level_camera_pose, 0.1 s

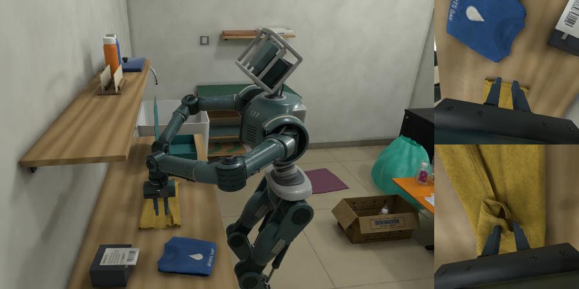R -253 838 1329, -1 100 -1, -99 -1 -13, 26. L -203 737 1011, 1 100 0, -99 1 -13, 22. Base. Camera 866, 0 42 91, 100 0 0
R437709582499600499401499487026 L449684503501600500401501487022 B500500500

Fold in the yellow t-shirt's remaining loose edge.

R437709582500600499401499487020
